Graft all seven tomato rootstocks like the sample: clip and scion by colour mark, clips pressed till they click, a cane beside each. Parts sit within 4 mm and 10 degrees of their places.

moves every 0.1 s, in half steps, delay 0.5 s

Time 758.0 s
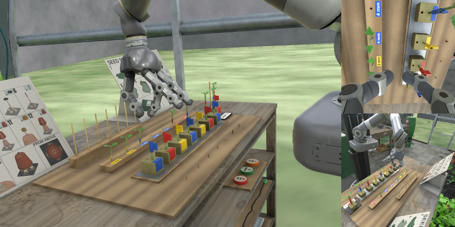C515 R472558467502599486588492454014t500480676i530625657m500517678r470625657e511462390

R479516488e491520492
R493508496
hold
hold
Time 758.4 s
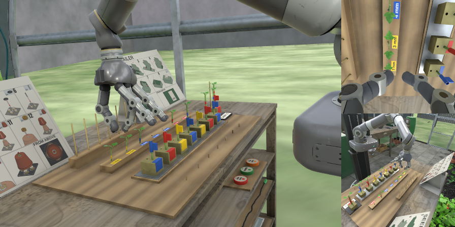C515 R457564459500599486588493454014t500480676i530625657m500517678r470625657e507470388

hold
R502520501498500503500
R502540501497498505500
R502546504
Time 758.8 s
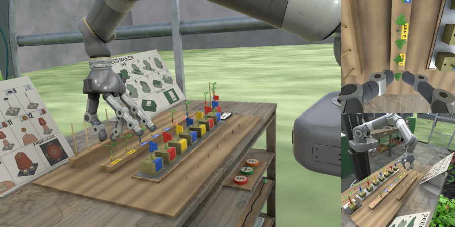C515 R453567456500599485588493453014t500480676i530625657m500517678r470625657e506472387

R501540503
R500530500
R500518500
hold
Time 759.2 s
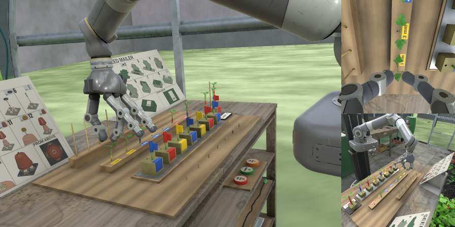C515 R453571457498599484588495454014t500480676i530625657m500517678r470625657e505474388

hold
hold
R502500501
hold
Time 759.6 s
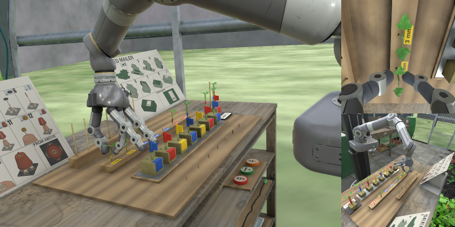C515 R453578457498599484589495454014t500480676i530625657m500517678r470625657e503477388

R502500501
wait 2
Rt500504500m500495500
hold
Rt500504500m500495500
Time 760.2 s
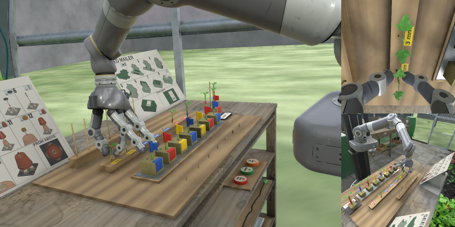C515 R454579457497599484589495454014t500480676i530625657m500517678r470625657e503477388

Rt500504500m500495500
Rt500504500m500495500
Rt500504500m500495500
Rt500501500m500499500
Rt500502499i500498502m500495498r500498502
Rt500503499i500494505m500493497r500493506
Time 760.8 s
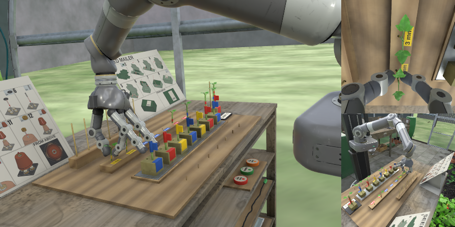C515 R454578457497599484589495454004t500484676i530625657m500512678r470625657e503477388

Rt500504499i500493506m500492497r500493506
Ri500493506m500493497r500492506
Rt500504498i500492506r500492506
Rr500492506
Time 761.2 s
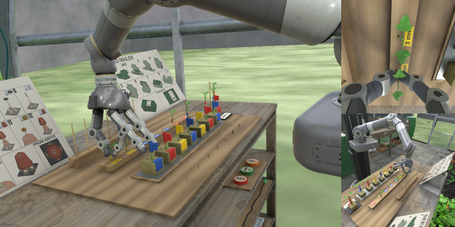C515 R454578457497599484589495454001t500486676i530625657m500510679r470625657e503477388

Ri500497502r500492505
Ri500496502r500494504
R500496500t500504499i500496503
R500492500i500495503m500494498r500497502
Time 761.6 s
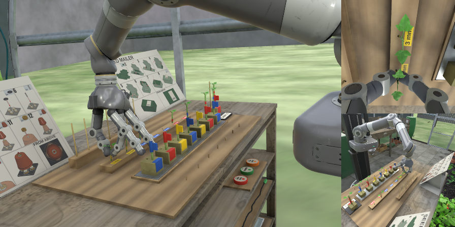C515 R454578457497599484589495454000t500486676i530617664m500508678r470615664e503477388

R500488500i500495503
R500488500i500498501
Ri500498501m500494497
hold
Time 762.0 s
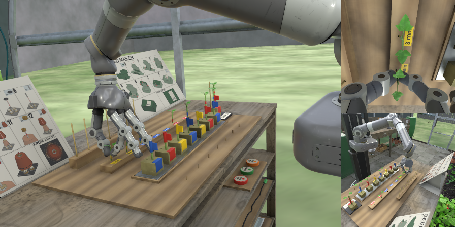C515 R454578457497599484589495454000t500486676i530610668m500508678r470608670e503477388

hold
hold
R502488501
R503472502
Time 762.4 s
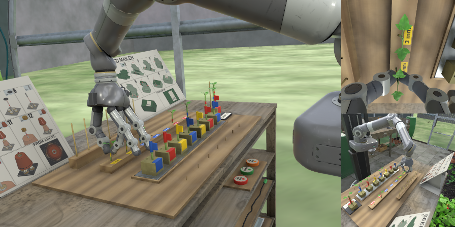C515 R454576457497599484589495454000t500486676i530606670m500509678r470606671e504476388

R515450510
R529438522
R551440536499500497500
R566452549
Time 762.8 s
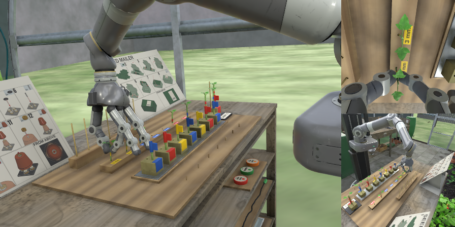C515 R454575457497599484589495454000t500486676i530605671m500509678r470606671e504475388

R573464556501500498500
R577472558502500497500
R580476557
R580478557502500497500e513482528
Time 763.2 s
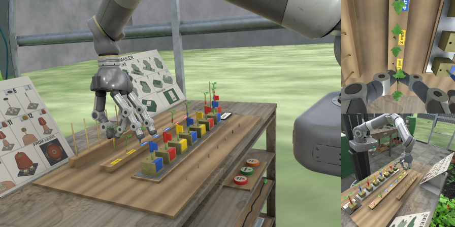C515 R460563462498599484589495454000t500486676i530605671m500509678r470606671e508467390

R578478559502500497500
R577478558502500497500
R578478559502500497500
R580478557502500497500
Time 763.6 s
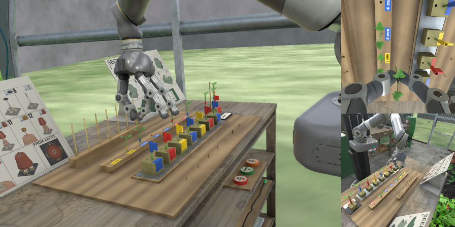C515 R477557474499599485589494454000t500486676i530605671m500509678r470606671e513460396

R580482557502500497500
R578488559502500497500
R573504556
R565520547502500497500
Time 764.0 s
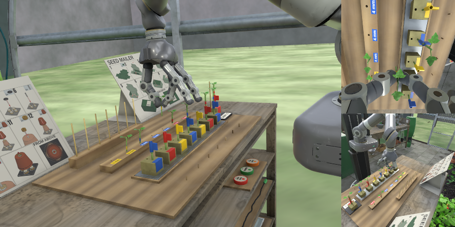C515 R495552487501599487588493454000t500486676i530605671m500509678r470606671e516456403

R541532529
R517534511
R503522502
R500506500
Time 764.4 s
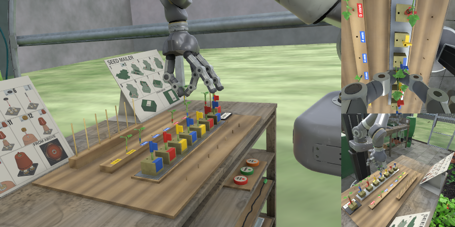C515 R512550499502599488588492454000t500486676i530605671m500509678r470606671e520454413

hold
hold
hold
hold
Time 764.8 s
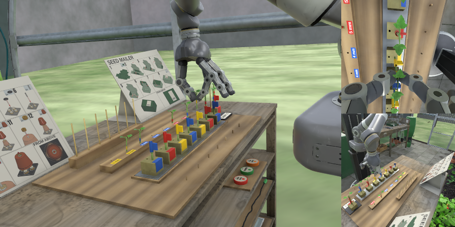C515 R518556503504599488588491454000t500486676i530605671m500509678r470606671e520457417

hold
R498500499
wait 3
R501500498502496501500
R501502498502492501500
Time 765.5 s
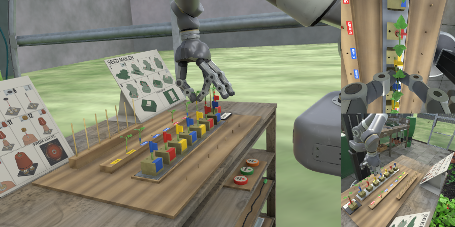C515 R518556503504599489588491454000t500486676i530605671m500509678r470606671e519457417

R501502498502494501500
R500502500
R500502500
R500504500
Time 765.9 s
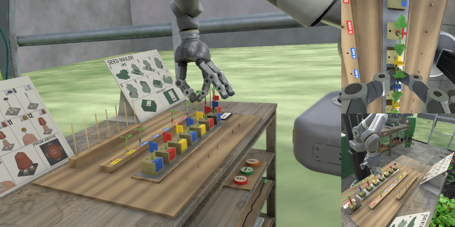C515 R518556503504599489589492455000t500486676i530605671m500509678r470606671e520456417

R500506500
R500508500
hold
hold
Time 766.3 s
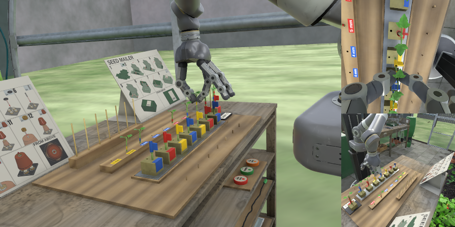C515 R518556503503599490590493457000t500486676i530605671m500509678r470606671e520456416

hold
R500506500
R500512500
R500512500
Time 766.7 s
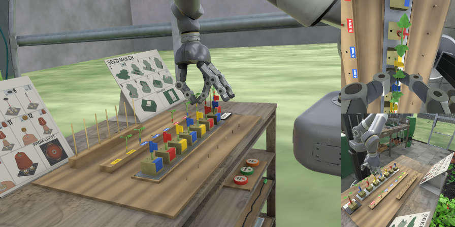C515 R518558503503599490590493457000t500486676i530605671m500509678r470606671e519457416

R502510501t500504498m500495498
R502506501
R500502500
hold
hold
